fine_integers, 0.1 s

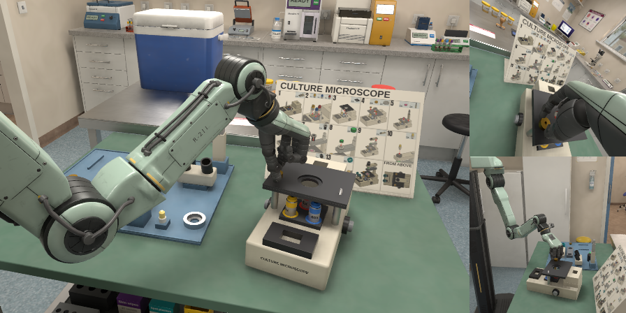R 479 -480 169, 1 -2 -100, 58 -81 2, 0, tips 6 43 149, 33 69 150, 8 54 85, -14 50 75. Camera -233 -367 561, 89 -2 -45, -1 -100 3
47882,-47961,16922,29731,9579,64,0,573,4251,14917,3328,6850,15019,840,5368,8481,-1356,5013,7509

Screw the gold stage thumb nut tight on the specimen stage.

47875,-47967,16875,29739,9572,52,0,1773,4951,14617,2728,6150,14619,838,5363,8486,-1354,5012,7520
